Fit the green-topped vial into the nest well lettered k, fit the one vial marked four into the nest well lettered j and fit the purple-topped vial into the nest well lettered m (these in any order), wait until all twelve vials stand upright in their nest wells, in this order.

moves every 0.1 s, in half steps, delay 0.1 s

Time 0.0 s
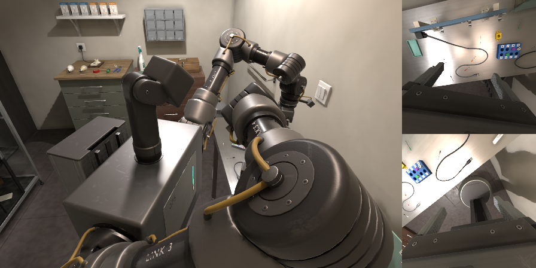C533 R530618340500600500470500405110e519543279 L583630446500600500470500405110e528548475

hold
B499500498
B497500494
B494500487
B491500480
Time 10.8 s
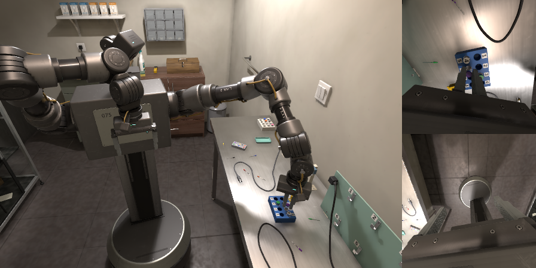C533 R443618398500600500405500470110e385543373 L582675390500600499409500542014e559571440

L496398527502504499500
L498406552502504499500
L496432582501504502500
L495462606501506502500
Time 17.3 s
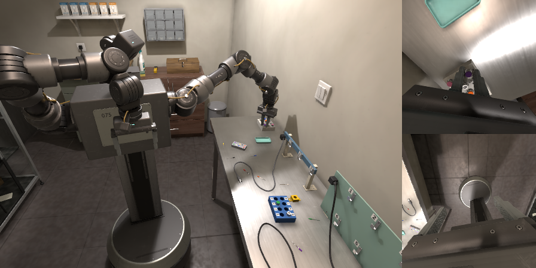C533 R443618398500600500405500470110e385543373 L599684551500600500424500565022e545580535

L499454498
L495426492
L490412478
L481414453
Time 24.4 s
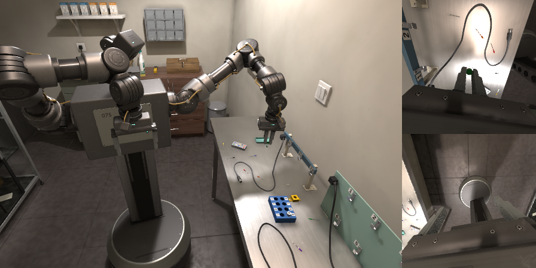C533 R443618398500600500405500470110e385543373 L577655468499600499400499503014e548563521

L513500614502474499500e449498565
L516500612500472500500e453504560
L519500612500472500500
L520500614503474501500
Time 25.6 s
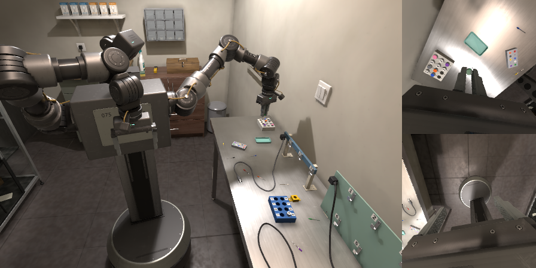C533 R443618398500600500405500470110e385543373 L591655537500600499414499448014e532565540

L530504607502472499500
L529522603502474499500
L527544588502474499500
L518566557503476501500
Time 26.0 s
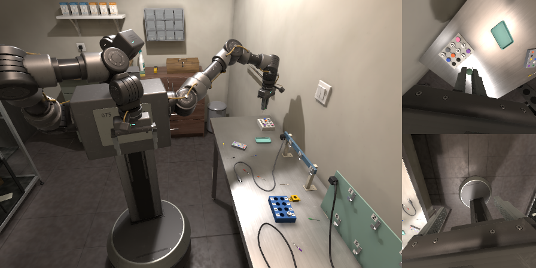C533 R443618398500600500405500470110e385543373 L596658559500600499426499433014e539573539

L509576525501480502500
L503564505500488500500
L501544497
L499520498502498499500
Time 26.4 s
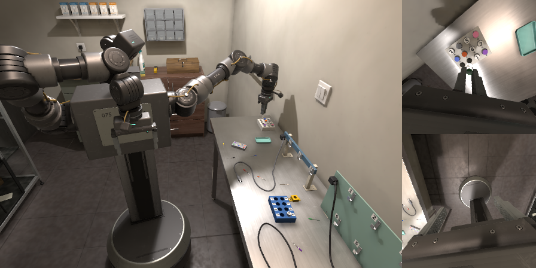C533 R443618398500600500405500470110e385543373 L598672565500600499435499424014e542583540

L499506498
hold
hold
hold
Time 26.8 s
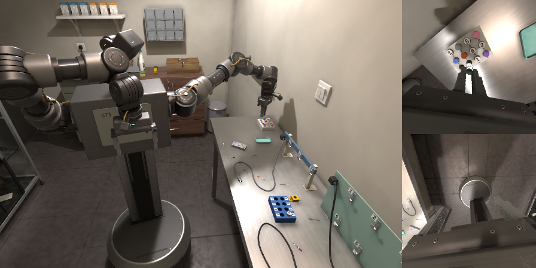C533 R443618398500600500405500470110e385543373 L598673565500600500435500424014e542584541

L500508500
L502516499
L501520497
L501518497
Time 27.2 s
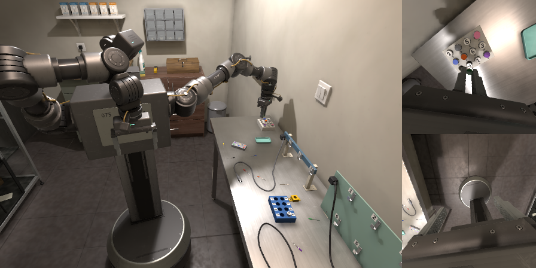C533 R443618398500600500405500470110e385543373 L598675565500600500435500424014e542585541

L499516498
L500512500
hold
hold
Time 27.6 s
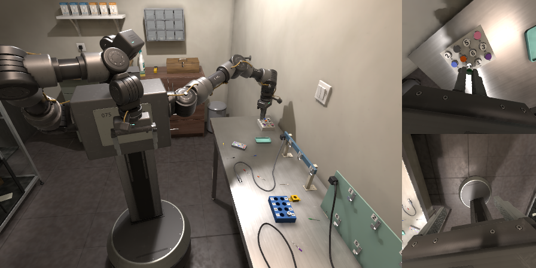C533 R443618398500600500405500470110e385543373 L599679564500600500435500424014e543587541

hold
L498508501
L498516501
L500522500
L500522500
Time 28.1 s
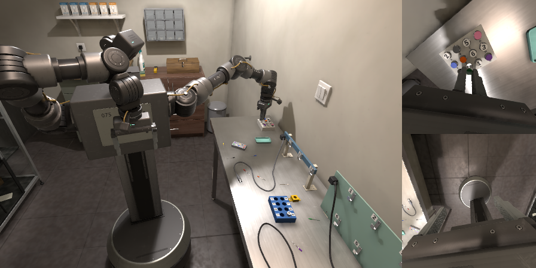C533 R443618398500600500405500470110e385543373 L598681565500600500435500424014e543589541

L499518498
L500510500
L500504500
hold
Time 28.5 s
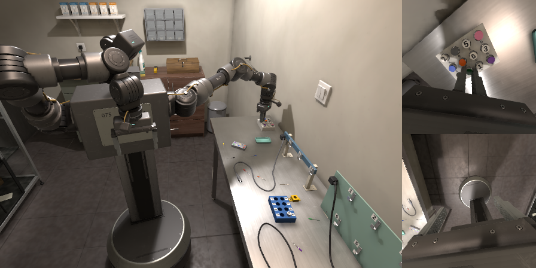C533 R443618398500600500405500470110e385543373 L599684565500600500435500424014e543591541

hold
hold
L500502500500500500514
L500502500500500500508
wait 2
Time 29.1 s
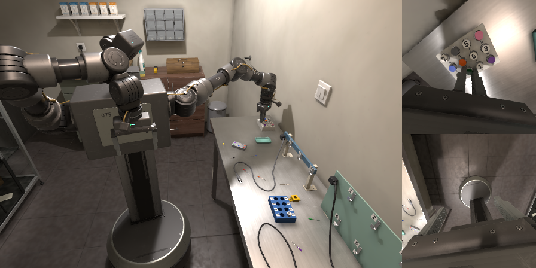C533 R443618398500600500405500470110e385543373 L598684565500600500435500424014e543591541

hold
hold
hold
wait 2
L499476498
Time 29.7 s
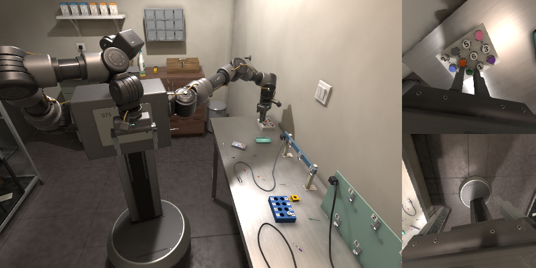C533 R443618398500600500405500470110e385543373 L599684565500600500435500424022e543591541

L498452497
L495424492
L490410478
L484414451
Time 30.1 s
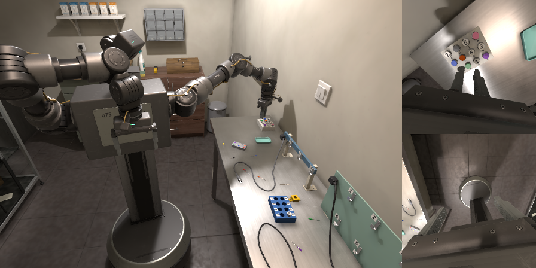C533 R443618399500600500405500470110e385543373 L598673563500600500435500424022e542585541

L477432422
L471458402
L469482391
L469496387
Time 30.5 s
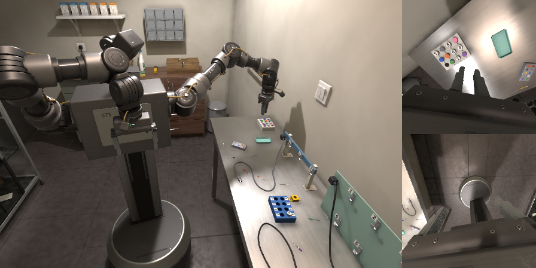C533 R442618398500600500405500470110e385543373 L593661544500600501435501424022e533572543

L467500385
L467502385498498501500
L467502385
L469500384
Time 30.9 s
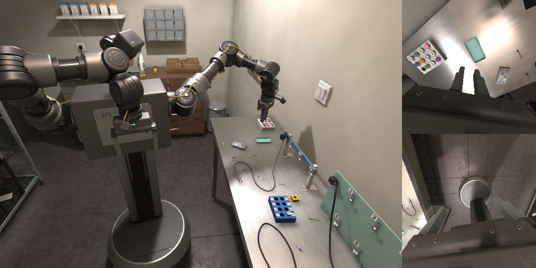C533 R443618398500600500405500470110e385543373 L586661521500600501436501424022e532572543

L471500383e525486472
L474502383e532484462
L475502382e542496458
L480500382e550506455
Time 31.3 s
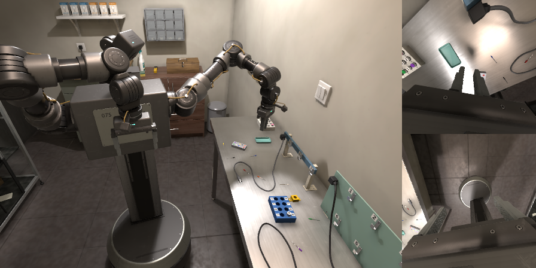C533 R443618398500600500405500470110e385543373 L581661500500600501436501423022e537570538

L482500382e551492440
L487502382e554496433
L490502382498500501500e554498426
L493500380e554502419
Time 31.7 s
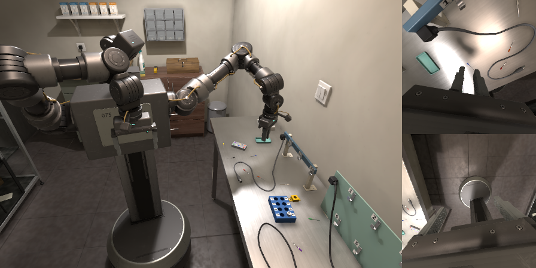C533 R443618398500600500405500470110e385543373 L578661476500600501436501423022e548569527

L497500382e552502411
L500500383e549508410
L503500381e549520408
L504500385e544526407
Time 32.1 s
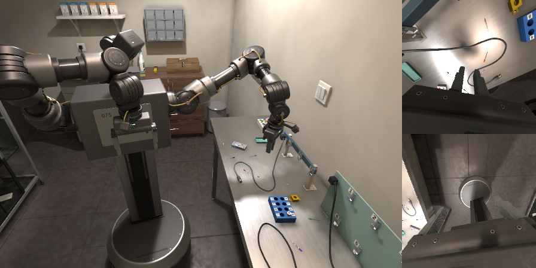C533 R443618398500600500405500470110e385543373 L578661452500600501436500423022e559570508

L505500391e532516407
L505498391497498499500e518492400
L505496391
L505496387
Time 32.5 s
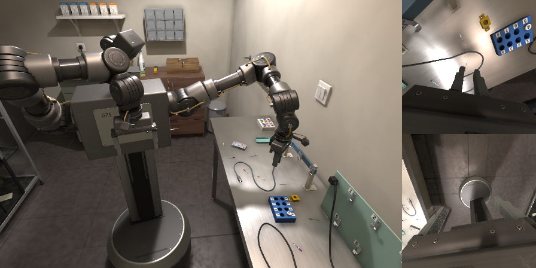C533 R443618398500600500405500470110e385543373 L579661429500600500437500423022e566572488

L506498381e491480381
L506498379
L506498379
L506508381
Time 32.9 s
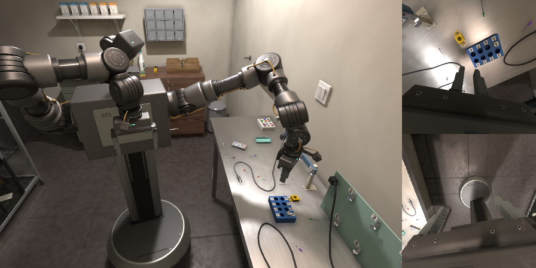C533 R443618398500600500405500470110e385543373 L581661402499600500437500423022e563567457

L504524390
L503548417
L504568452
L505568482
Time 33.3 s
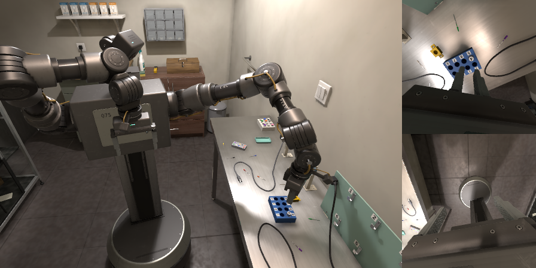C533 R442618398500600500405500470110e385543373 L581671385499600500437500423022e560573438

L502550496
L500526500
hold
L500500500
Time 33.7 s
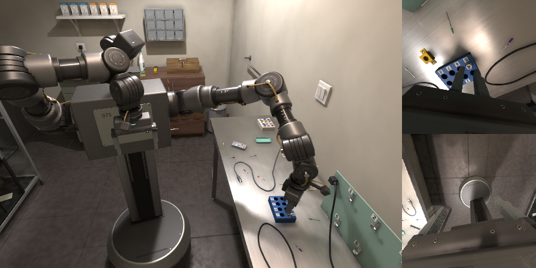C533 R443618398500600500405500470110e385543373 L581678384500600499437499423022e560577437

hold
hold
L501510502
L500518500
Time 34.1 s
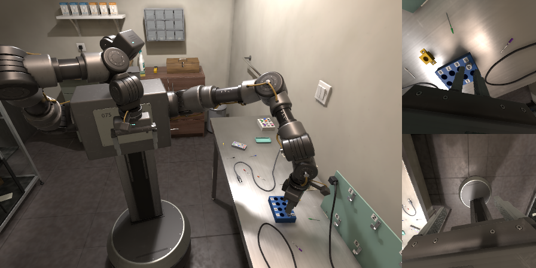C533 R443618398500600500405500470110e385543373 L581678384500600499436499423022e561577437

L500524500
L502522499
L500518500
L500512500
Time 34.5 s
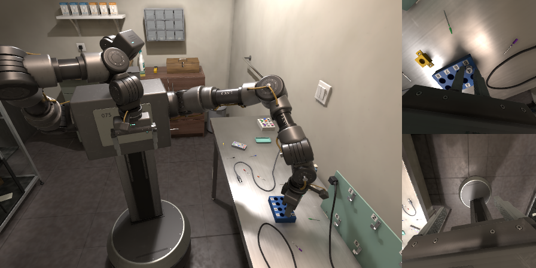C533 R443618398500600500405500470110e385543373 L582683384500600499436499423022e561580436

hold
hold
L500500500500500500479
L500500500
hold
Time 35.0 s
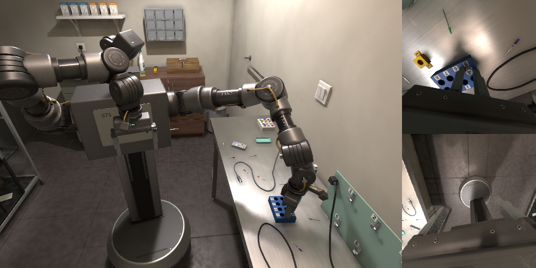C533 R443618398500600500405500470110e385543373 L582684384500600499436499423022e561581435

hold
hold
hold
L498476501
L498452501
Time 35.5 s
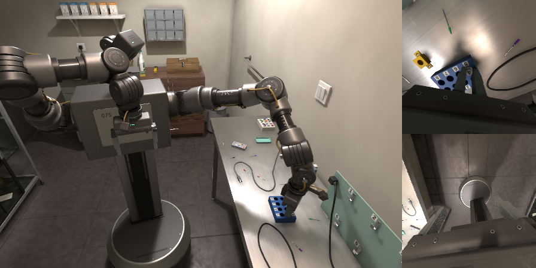C533 R443618398500600500405500470110e385543373 L582684384500600500436499423014e561581435

L498422501
L497404507
L499400527
L496408553
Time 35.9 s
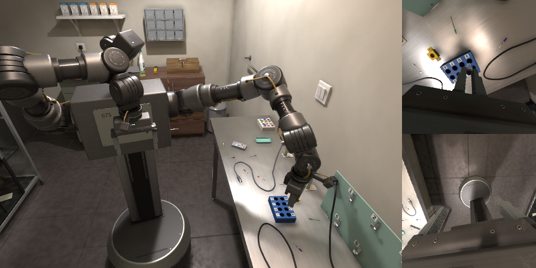C533 R443618398500600500405500470110e385543373 L581665386500600499436499423014e559570442

L496434584
L495462606
L496486618
L495496620
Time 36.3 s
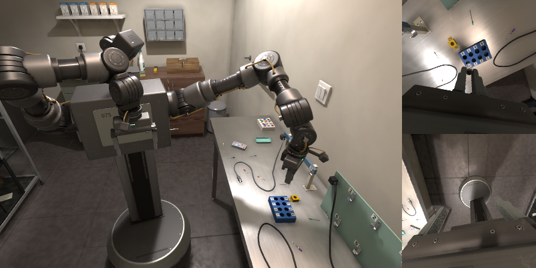C533 R443618398500600500405500470110e385543373 L581655403500600499437499423014e561564457

L494502619
L491502618e500508613
L491502618e483488605
L492500623e475488605
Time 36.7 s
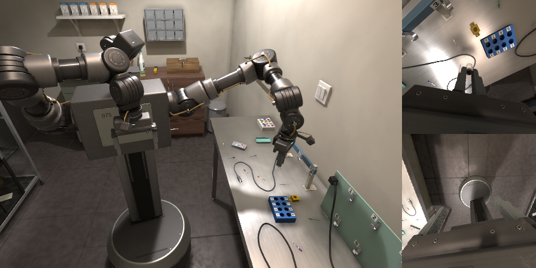C533 R443618398500600500405500470110e385543373 L580655427500600499436499423014e564568482

L491500621503502501500e474498606
L493500620e466496601
L497502619e456484593
L498500621
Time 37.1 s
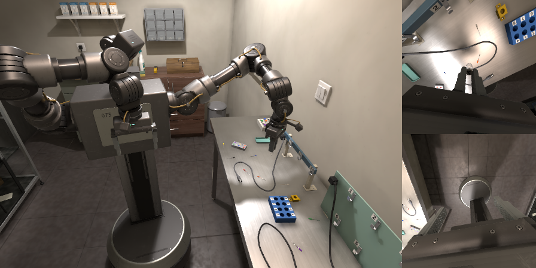C533 R443618398500600500405500470110e385543373 L578655451500600499436499423014e558566504

L499498623
L501498621
L506500618e444492571
L510500618e446498564
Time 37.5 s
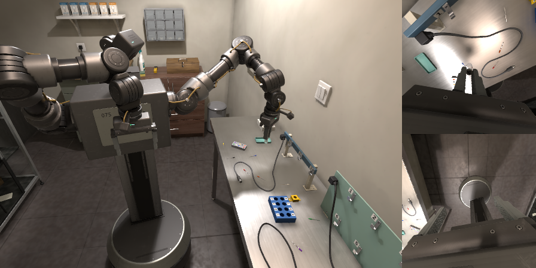C533 R442618398500600500405500470110e385543373 L578655476500600499436499423014e547562522

L514500615e448496556
L515498617502500499500
L519498617
L522498617
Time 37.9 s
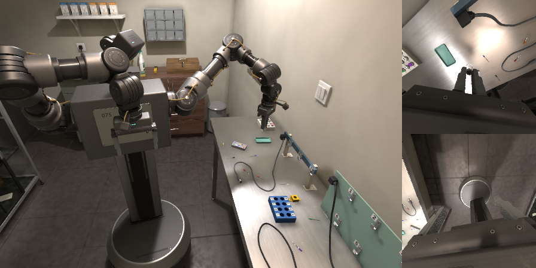C533 R443618398500600500405500470110e385543373 L582655503500600499436499423014e534561535

L525500615
L527500614
L529500613
L529500613
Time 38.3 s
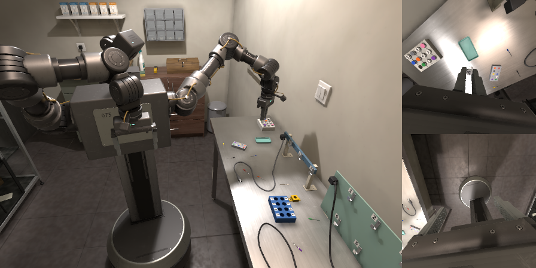C533 R443618398500600500405500470110e385543373 L586655524500600499436499423014e530561539

L529500613
L529498613502502499500
L530500612
L530504612
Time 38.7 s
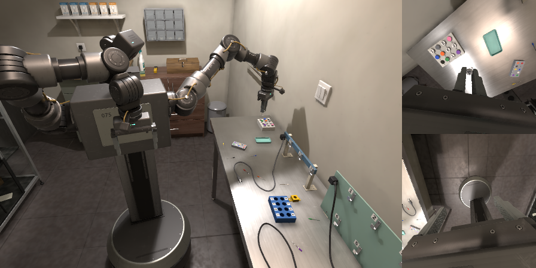C533 R443618398500600500405500470110e385543373 L592655548500600499435499424014e532563539

L529520606
L527542595
L517566563
L510578529
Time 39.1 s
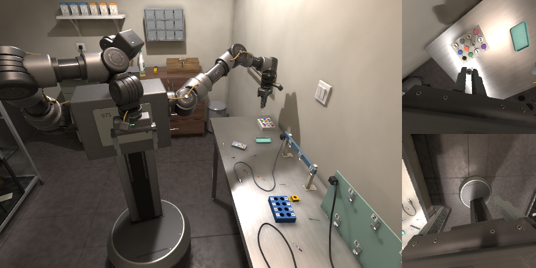C533 R443618398500600500405500470110e385543373 L597661569500600499435499424014e540573537

L503568508
L501546497
L499522496
L499508498
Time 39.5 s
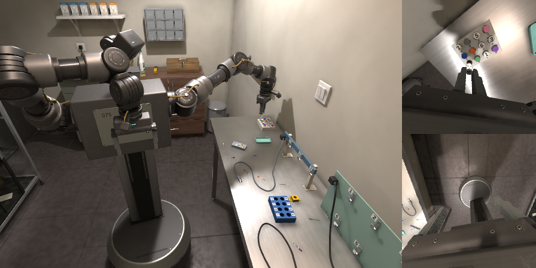C533 R443618398500600500405500470110e385543373 L598673571500600500435500424014e543583539

hold
hold
hold
L500506500
L500514500
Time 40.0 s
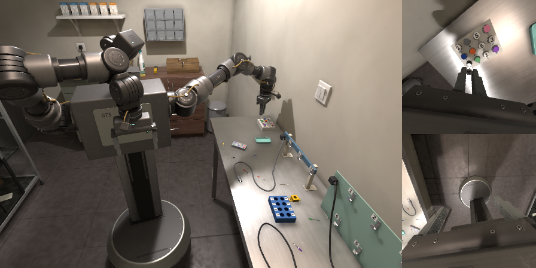C533 R443618398500600500405500470110e385543373 L598674571500600500435500424014e543584539

L500518500
L500518500
L498516501
L500512500
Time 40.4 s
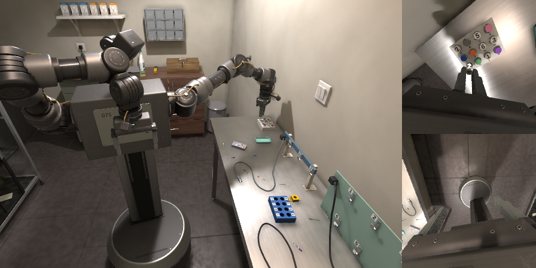C533 R443618398500600500405500470110e385543373 L598678571500600500435500424014e544586540

L500506500
hold
hold
hold
L500508500
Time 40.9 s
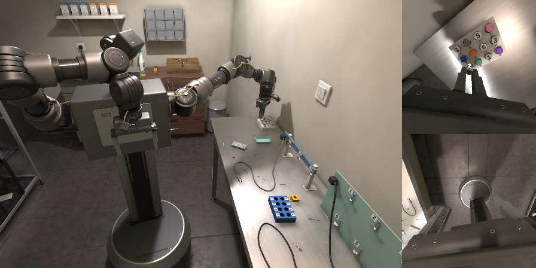C533 R443618398500600500405500470110e385543373 L598679571500600500435500424014e544587540

L500516500
L500522500
L500520500
L499516498
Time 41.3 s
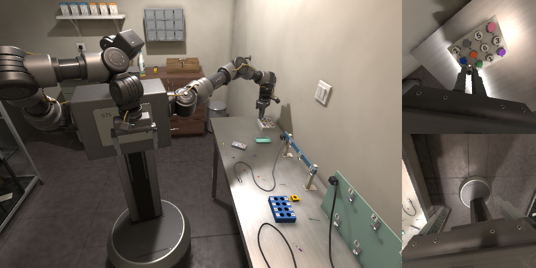C533 R443618398500600500405500470110e385543373 L598683571500600500435500424014e544590540

L497510499
hold
hold
L500500500
hold
